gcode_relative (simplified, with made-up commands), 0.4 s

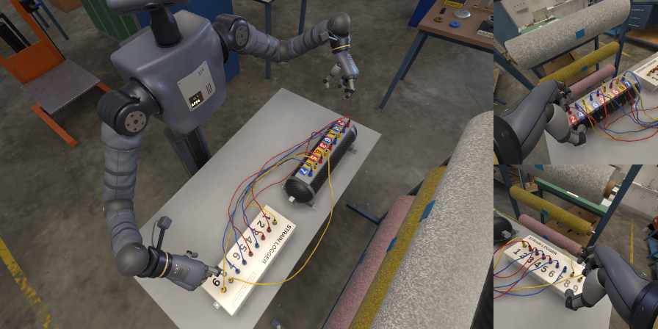R 441 -364 227, -6 37 -93, 99 17 0, 40, tips 15 9 116, 15 84 117, 6 43 74, -10 40 66, -21 39 60. L 438 353 323, -7 -37 -93, -98 18 0, 40, tips 15 -9 115, 15 -84 116, 6 -44 74, -10 -41 66, -21 -39 59. Base. Camera 661 -359 978, -38 37 -85, 78 63 -8

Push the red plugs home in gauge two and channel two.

M2
